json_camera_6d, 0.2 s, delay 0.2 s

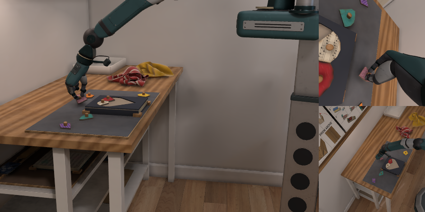R -314 -42 1497, 3 72 69, -74 48 -47, 0, tips 15 36 125, 16 59 126, 7 44 69. Camera 1207, 1 -96 -26
{"arm": {"position": [-0.314, -0.042, 1.497], "rotation": [0.667, 0.505, -0.548, -0.745, 0.478, -0.466], "gripper": 0.000, "thumb": [0.015, 0.036, 0.125], "index": [0.016, 0.059, 0.126], "middle": [0.007, 0.044, 0.069]}}

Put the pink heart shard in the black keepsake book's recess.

{"arm": {"position": [-0.313, -0.037, 1.498], "rotation": [0.729, 0.489, -0.479, -0.684, 0.531, -0.500], "gripper": 0.000, "thumb": [0.015, 0.040, 0.124], "index": [0.017, 0.056, 0.125], "middle": [0.007, 0.044, 0.069]}}
